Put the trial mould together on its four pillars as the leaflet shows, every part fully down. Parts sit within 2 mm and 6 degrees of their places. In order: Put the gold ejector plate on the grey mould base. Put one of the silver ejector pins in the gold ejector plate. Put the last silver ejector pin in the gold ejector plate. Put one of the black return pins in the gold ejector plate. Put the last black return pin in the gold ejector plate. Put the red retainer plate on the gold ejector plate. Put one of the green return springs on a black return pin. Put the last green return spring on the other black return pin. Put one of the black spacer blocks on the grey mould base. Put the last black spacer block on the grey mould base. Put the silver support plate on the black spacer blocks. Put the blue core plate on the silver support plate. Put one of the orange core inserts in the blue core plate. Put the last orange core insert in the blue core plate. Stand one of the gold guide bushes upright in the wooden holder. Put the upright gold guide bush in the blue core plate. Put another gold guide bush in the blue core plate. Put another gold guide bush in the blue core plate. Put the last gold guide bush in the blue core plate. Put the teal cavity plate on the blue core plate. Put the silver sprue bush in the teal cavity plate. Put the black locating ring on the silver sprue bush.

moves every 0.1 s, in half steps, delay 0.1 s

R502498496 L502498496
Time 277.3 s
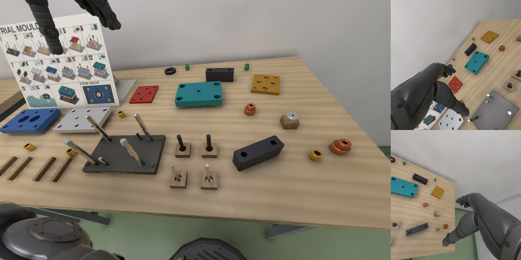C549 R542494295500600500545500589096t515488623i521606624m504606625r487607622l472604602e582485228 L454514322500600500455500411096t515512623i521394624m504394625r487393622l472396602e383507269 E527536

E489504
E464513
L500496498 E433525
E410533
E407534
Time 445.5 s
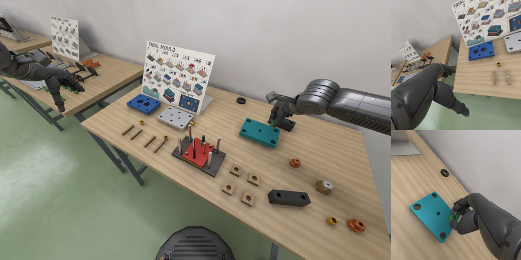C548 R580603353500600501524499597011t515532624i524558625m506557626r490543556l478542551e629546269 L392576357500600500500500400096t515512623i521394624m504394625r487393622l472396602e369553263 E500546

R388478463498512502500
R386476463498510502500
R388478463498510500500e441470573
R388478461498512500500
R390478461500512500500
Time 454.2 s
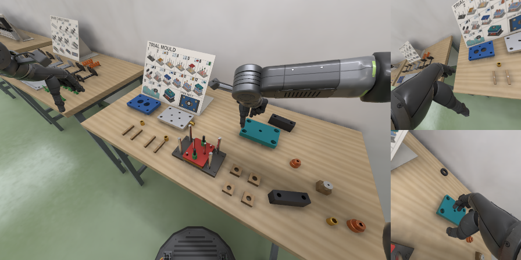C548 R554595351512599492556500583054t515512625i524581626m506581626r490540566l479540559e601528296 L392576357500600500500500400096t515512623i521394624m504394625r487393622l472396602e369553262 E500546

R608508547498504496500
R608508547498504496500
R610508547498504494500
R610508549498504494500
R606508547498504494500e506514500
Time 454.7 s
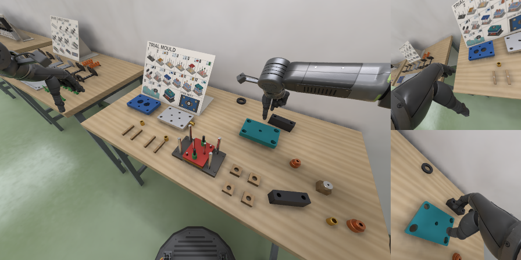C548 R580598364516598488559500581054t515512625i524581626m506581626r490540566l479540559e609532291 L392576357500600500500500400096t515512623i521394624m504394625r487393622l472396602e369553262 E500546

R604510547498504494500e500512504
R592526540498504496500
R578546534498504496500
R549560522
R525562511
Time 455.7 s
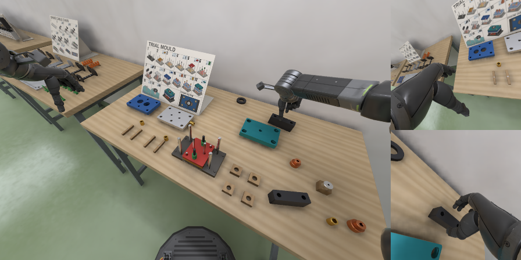C548 R606614377520597484562500578054t515512625i524581626m506582626r490540566l479540559e609543294 L392576357500600500500500400096t515512623i521394624m504394625r487393622l472396602e369553262 E500546

hold
R500498498
hold
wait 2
R500506500
R500516500
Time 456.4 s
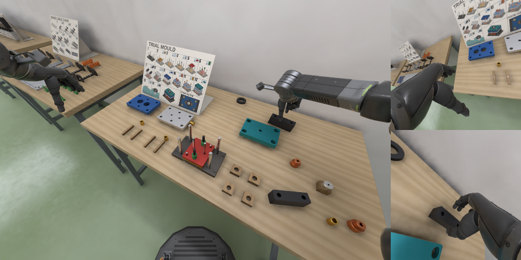C548 R606614377520597484562500578054t515512625i524581626m506582626r490540566l479540559e609543294 L392576357500600500500500400096t515512623i521394624m504394625r487393622l472396602e369553262 E500546

R498528500500498500500e490506510
R498532500e492512508
R498528500e492512508
R500520498
hold
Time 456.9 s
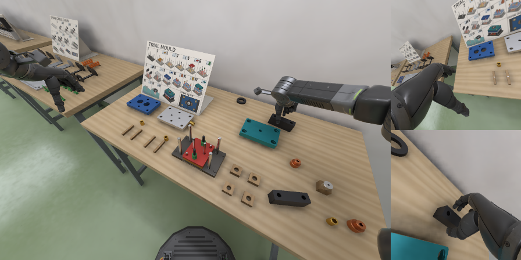C548 R606620378520597484561500579054t515512625i524581626m506582626r490540566l479540559e608545296 L392576357500600500500500400096t515512623i521394624m504394625r487393622l472396602e369553262 E500546

R502502498
hold
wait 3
Rt500505500i500497500m500497500
Rt500507500i500495500m500495500
Ri500494500m500495500
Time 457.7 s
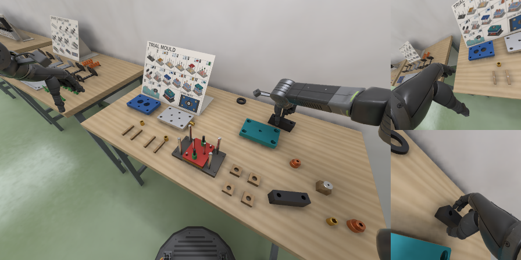C548 R606622378520597484561500579052t515513625i524580626m506581626r490540566l479540559e607546296 L392576357500600500500500400096t515512623i521394624m504394625r487393622l472396602e369553262 E500546

Rt500505500i500494500m500495500
Rt500505500i500493500m500495500
Ri500493500m500495500
Rt500505500i500493500m500494500
Rt500505500i500493500m500494500
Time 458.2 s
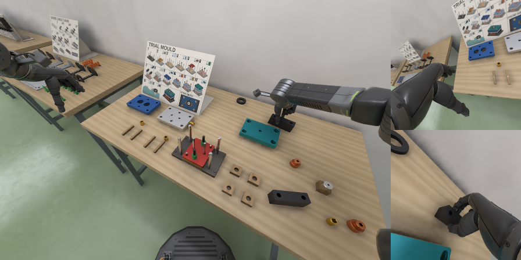C548 R606622378520597484561500579033t515523625i524569626m506572626r490540566l479540559e607546296 L392576357500600500500500400096t515512623i521394624m504394625r487393622l472396602e369553262 E500546

Rt500506500i500498500m500494500
Rt500501500i499499499m500497500
Rt501514496i498490497m500494497r500500499
Rt502527491i498483495m500489495r500500497l500500497
Rt504536486i497479494m499484493
Ri497480493r500500497
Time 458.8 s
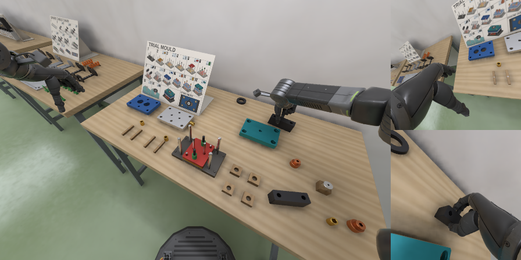C548 R606622378520597484561500579026t515525625i524566626m507567625r490540564l479540558e607546296 L392576357500600500500500400096t515512623i521394624m504394625r487393622l472396602e369553262 E500546

Rr500500497l501501498
Rl501501498
Rr500500497l501501498
Rt504535486l500500498
R502496498r500501497l500500498
R502494498
R502486498r500501498l500501498
R500476498
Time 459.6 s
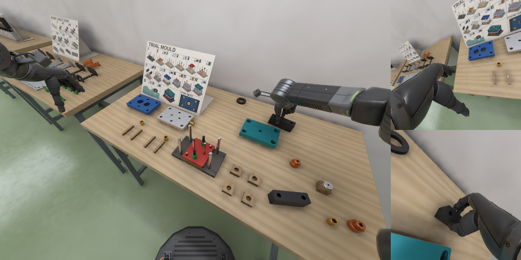C548 R606622378520597484561500579026t515526625i523566626m506567625r490541558l479541553e607546296 L392576357500600500500500400096t515512623i521394624m504394625r487393622l472396602e369553262 E500546

R496458496500498500500
R490440494500496500500t503534486r499501499
R469434487500488498500
R439446479500476498500e507464486
R415464472500466500500
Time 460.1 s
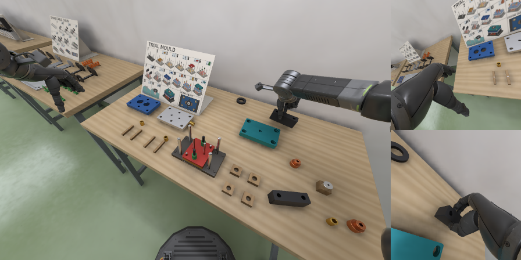C548 R603612377521597485559500581026t515526624i523567626m506567625r490542556l478542551e609541293 L392576357500600500500500400096t515512623i521394624m504394625r487393622l472396602e369553262 E500546

R406472468500462500500
R404474466498460500500
R406476466498460500500e502478492
R406476466498460500500e498480496
R406476466500460500500e494482500
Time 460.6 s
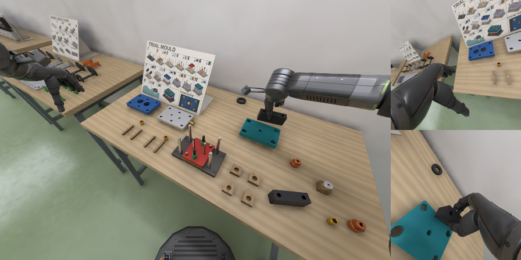C548 R582605369525596492530500595026t515526624i523566626m506567625r490542556l478542551e611535290 L392576357500600500500500400096t515512623i521394624m504394625r487393622l472396602e369553262 E500546

R404476466500462500500e492484502
R404476466500462502500e486482507
R404476466498460502500e484484509
R406476466500460500500e482486511
R408476466500462500500e479484513
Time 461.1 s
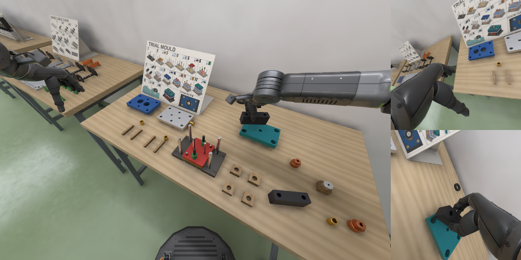C548 R559600361526597501497500600026t515526624i523566626m506567625r490542556l478542551e609531291 L392576357500600500500500400096t515512623i521394624m504394625r487393622l472396602e369553262 E500546

R406476466500460500500e477486515
R408474468500460500500e473480515
R408476466500462500500
R408476466500462500500
R408476466498460500500
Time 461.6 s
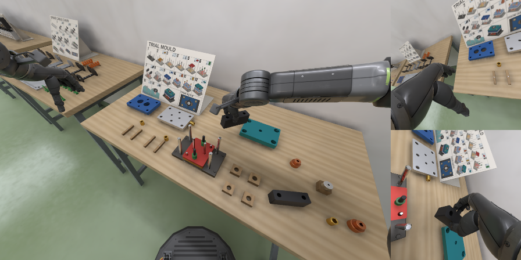C548 R536595353525596510464500593026t514526624i523566626m506567625r490542556l478542551e603527294 L392576357500600500500500400096t515512623i521394624m504394625r487393622l472396602e369553262 E500546

R408476466498460502500e463486520
R408476466500460502500e457484520
R408476466500462500500e459484520
R408476466500460500500e453484520
R408474466500460500500
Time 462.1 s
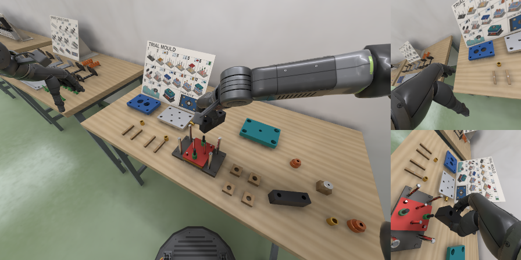C548 R513591344520596516436501576026t514526624i523566626m506567625r490542556l478542551e594524299 L392576357500600500500500400096t515512623i521394624m504394625r487393622l472396602e369553262 E500546

R412476468500462502500
R421486470500466502500
R439500477500474502500
R461512484500482500500
R482514491
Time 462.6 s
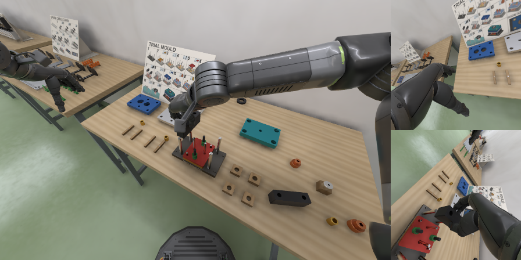C548 R493588337515597521416501554026t514526624i523566626m506567625r490542556l478542551e583523304 L393576357500600500500500400096t515512623i521394624m504394625r487393622l472396602e370553262 E500546

R496510496
R502502498502500502500
hold
hold
hold
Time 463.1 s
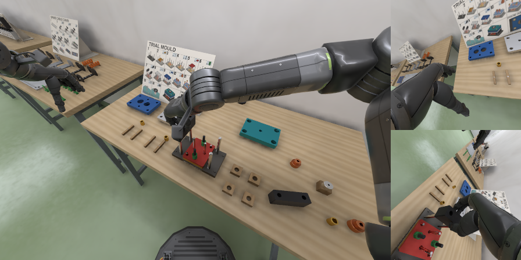C548 R490590336513597522414500551026t514526624i523566626m506567625r490542556l478542551e582525305 L393576357500600500500500400096t515512623i521394624m504394625r487393622l472396602e370553262 E500546

hold
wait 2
R502496498502500498500e496490498
R502498498506500498500e492494500
R500500496508502498500e492492500
R500504496506502500500
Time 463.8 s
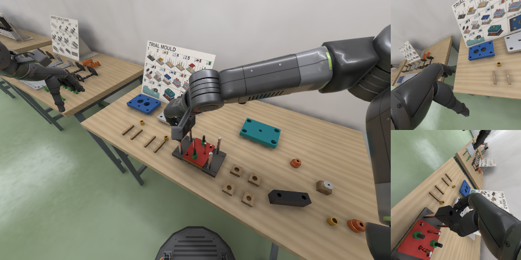C548 R490591336514596524414500551026t514526624i523566626m506567625r490542556l478542551e581524305 L393576357500600500500500400096t515512623i521394624m504394625r487393622l472396602e370553262 E500546

R502510498
R504516498502500500500
R504524498
R502532498
R502540498
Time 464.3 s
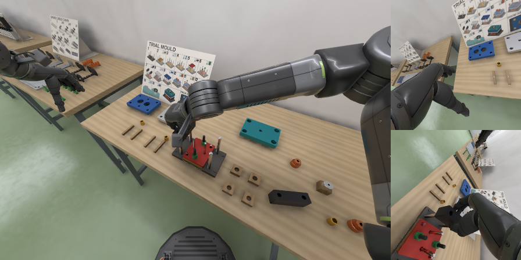C548 R490595336514596526414499551026t514526624i523566626m506567625r490542556l478542551e580526306 L393576357500600500500500400096t515512623i521394624m504394625r487393622l472396602e370553262 E500546

R502542498
R502542498e490526510
R502542496e488528511
R502542498e488530511
R502544498e492530510 Le500504500
